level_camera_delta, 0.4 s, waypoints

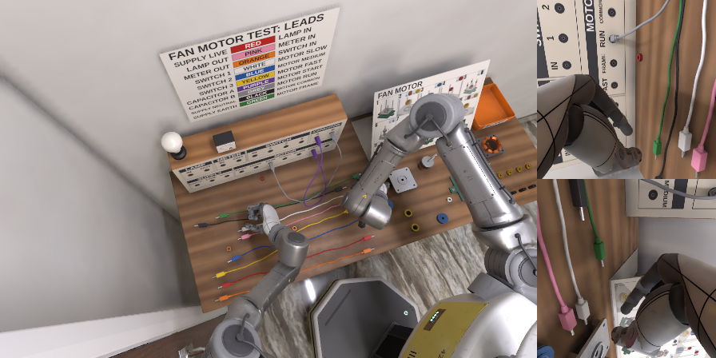R 397 1116 386, 71 62 32, -46 7 89, 9, tips 16 33 134, 17 69 136, 7 47 80, -11 43 71. L -73 1093 239, -76 65 3, -7 -4 -100, 9, tips 16 -33 135, 17 -68 136, 7 -47 80, -11 -43 71. Base. Camera 1187, -1 94 33, 100 1 0

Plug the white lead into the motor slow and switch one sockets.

R500524501504518509501t500500500i500500499m500500499r500500499 L487547490505475497500t500500500i500500500m500500500r500500499
